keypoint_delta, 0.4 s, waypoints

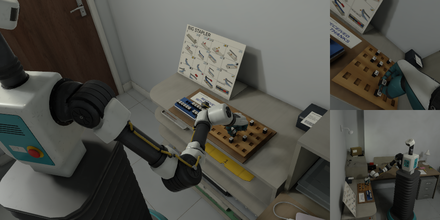R 173 904 801, 0 100 0, 78 0 63, 5, tips 15 31 124, 16 59 125, 7 44 67, -10 41 60, -22 41 54. Base. Camera 965, -10 67 74, 99 15 0

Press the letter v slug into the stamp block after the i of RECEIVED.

R444495583505500503497500496t500503500i500496499m500500501r500500501l501499501 B500500500
